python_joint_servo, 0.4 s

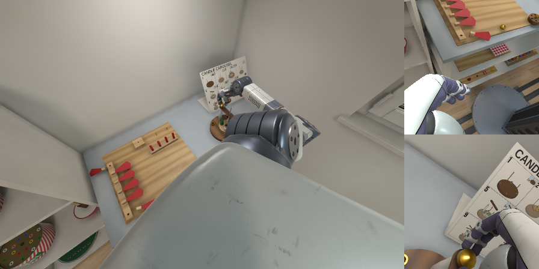R joints -36 46 45 92 56 -55 1, 323 -680 933, -1 0 -100, 88 -47 -1, 21, tips 15 28 124, 24 65 125, 6 65 125, -10 41 57, -22 41 51. L joints -57 39 48 133 94 -92 -11, 152 332 1006, -57 -36 -74, -79 49 37, 96, tips 15 12 123, 21 -106 124, 4 -106 125, -13 -107 122, -28 -104 102. Torso joints 821. Base. Head -58 55. Camera 89 -62 1522, 30 -49 -82, -85 -53 0
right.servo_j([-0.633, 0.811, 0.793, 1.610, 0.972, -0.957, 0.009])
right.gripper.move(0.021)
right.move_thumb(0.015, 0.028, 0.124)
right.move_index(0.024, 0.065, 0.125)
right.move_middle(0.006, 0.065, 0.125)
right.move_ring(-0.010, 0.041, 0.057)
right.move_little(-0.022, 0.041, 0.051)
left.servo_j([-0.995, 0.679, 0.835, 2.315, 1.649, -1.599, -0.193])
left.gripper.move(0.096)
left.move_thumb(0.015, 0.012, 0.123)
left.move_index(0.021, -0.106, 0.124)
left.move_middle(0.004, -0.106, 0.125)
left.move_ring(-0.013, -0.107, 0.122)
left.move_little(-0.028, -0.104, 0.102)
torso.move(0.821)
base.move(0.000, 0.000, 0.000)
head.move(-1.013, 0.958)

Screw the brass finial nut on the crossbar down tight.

right.servo_j([-0.347, 0.685, 0.656, 1.733, 0.242, -1.401, 0.935])
right.gripper.move(0.006)
right.move_thumb(0.017, 0.036, 0.122)
right.move_index(0.023, 0.060, 0.124)
right.move_middle(0.006, 0.058, 0.123)
right.move_ring(-0.011, 0.042, 0.057)
right.move_little(-0.022, 0.042, 0.051)
left.servo_j([-0.994, 0.680, 0.838, 2.315, 1.651, -1.601, -0.192])
head.move(-1.011, 0.958)
